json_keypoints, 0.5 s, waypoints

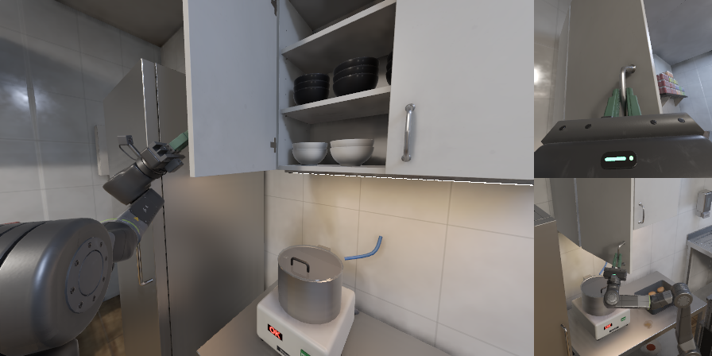R 336 -316 1511, -58 -53 61, -68 73 -2, 12. Camera -111 -71 1440, 63 -77 -10, -77 -63 0
{"arm": {"points": [405.6, -252.7, 1437.7, 346.5, -328.1, 1511.6, 324.7, -304.9, 1511.1]}}

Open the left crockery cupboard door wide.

{"arm": {"points": [512.5, -270.5, 1437.3, 445.6, -337.7, 1511.5, 432.9, -322.2, 1511.4]}}
